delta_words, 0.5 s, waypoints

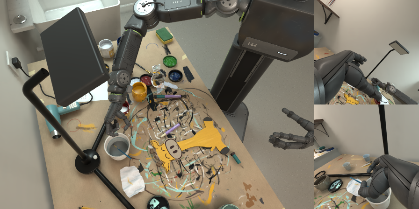R -94 751 303, 51 56 -66, -78 -2 -62, 14, tips 14 21 91, 14 58 92, 5 37 62, -9 34 55, -18 32 50. L 358 521 248, -83 9 56, 56 11 82, 81, tips 13 10 103, 18 -89 104, 3 -89 105, -11 -90 102, -24 -88 86. Camera 917, 4 87 49, 100 -4 0

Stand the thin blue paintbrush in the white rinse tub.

R right 1 up 29 away 38 ccw 1 open 1t500500500m500500500r500500500l500500500 L right 0 tipaway 0
